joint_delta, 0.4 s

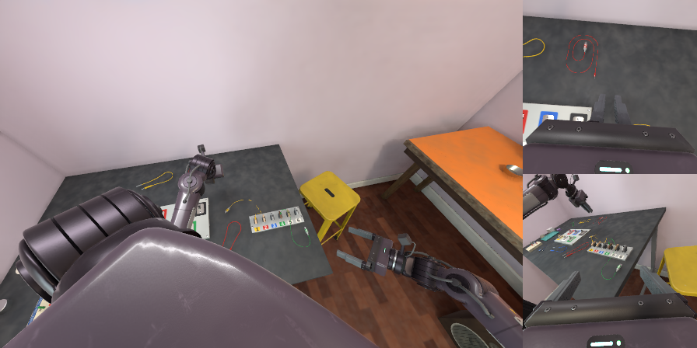R joints 37 55 -69 88 -36 36 -141, 440 -101 917, 3 92 -39, 97 -13 -22, 110. L joints -15 4 33 115 -11 -76 -151, 395 486 917, 33 35 -88, 71 -70 -1, 16. Torso joints 832. Base. Camera 116 40 1537, 52 34 -78, 55 -84 0

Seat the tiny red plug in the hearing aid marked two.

R499501500502501500500500 L736519666291306328466500 B500500500
